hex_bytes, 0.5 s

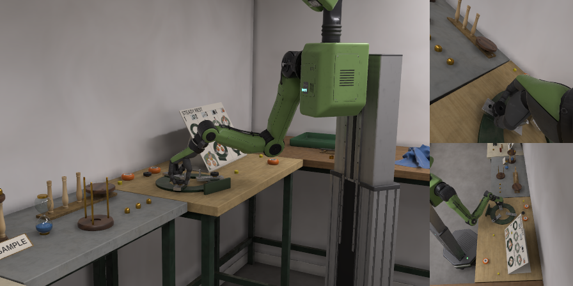R -129 499 1875, 0 100 0, -97 0 24, 16, tips 12 25 125, 18 68 125, 6 45 69, -10 42 61. Base. Camera 537, 0 18 98, 100 -1 0

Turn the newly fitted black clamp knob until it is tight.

800800800800800800C1C7726FA8398298FC837800800800800800800800800800
